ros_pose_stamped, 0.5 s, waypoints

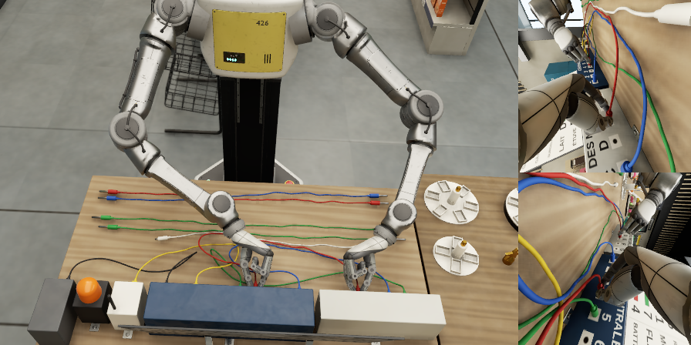R 768 51 51, 83 -1 -56, 1 100 0, 1, tips 16 38 134, 18 61 136, 7 49 68, -12 47 60. L 770 327 52, 83 -1 -56, 1 100 -1, 1, tips 17 -38 133, 22 -61 135, 7 -49 67, -11 -47 60. Base. Camera 1386 49 1246, -65 0 -76, -3 100 3
right_pose: {position: {x: 0.7684, y: 0.0514, z: 0.0511}, orientation: {x: 0.005, y: 0.883, z: -0.001, w: 0.469}}
right_gripper: {position: 0.0009}
right_thumb: {thumb_x: 0.0164, thumb_y: 0.0379, thumb_z: 0.1343}
right_index: {index_x: 0.0182, index_y: 0.0612, index_z: 0.1361}
right_middle: {middle_x: 0.0074, middle_y: 0.0488, middle_z: 0.0679}
right_ring: {ring_x: -0.0115, ring_y: 0.0470, ring_z: 0.0600}
left_pose: {position: {x: 0.7703, y: 0.3268, z: 0.0521}, orientation: {x: 0.002, y: 0.882, z: -0.004, w: 0.470}}
left_gripper: {position: 0.0007}
left_thumb: {thumb_x: 0.0166, thumb_y: -0.0383, thumb_z: 0.1332}
left_index: {index_x: 0.0219, index_y: -0.0613, index_z: 0.1349}
left_middle: {middle_x: 0.0075, middle_y: -0.0492, middle_z: 0.0670}
left_ring: {ring_x: -0.0112, ring_y: -0.0471, ring_z: 0.0600}
base: {forward: 0.0000, left: 0.0000, turn_left: 0.000}

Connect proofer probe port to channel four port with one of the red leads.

right_pose: {position: {x: 0.7895, y: 0.0501, z: 0.0492}, orientation: {x: 0.005, y: 0.883, z: -0.002, w: 0.469}}
right_gripper: {position: 0.0000}
right_thumb: {thumb_x: 0.0205, thumb_y: 0.0729, thumb_z: 0.1172}
right_index: {index_x: 0.0243, index_y: 0.0256, index_z: 0.1168}
right_middle: {middle_x: 0.0073, middle_y: 0.0488, middle_z: 0.0680}
right_ring: {ring_x: -0.0111, ring_y: 0.0464, ring_z: 0.0602}
left_pose: {position: {x: 0.7906, y: 0.3263, z: 0.0508}, orientation: {x: 0.001, y: 0.883, z: -0.004, w: 0.470}}
left_gripper: {position: 0.0000}
left_thumb: {thumb_x: 0.0206, thumb_y: -0.0704, thumb_z: 0.1190}
left_index: {index_x: 0.0229, index_y: -0.0313, index_z: 0.1186}
left_middle: {middle_x: 0.0074, middle_y: -0.0487, middle_z: 0.0675}
left_ring: {ring_x: -0.0112, ring_y: -0.0465, ring_z: 0.0603}
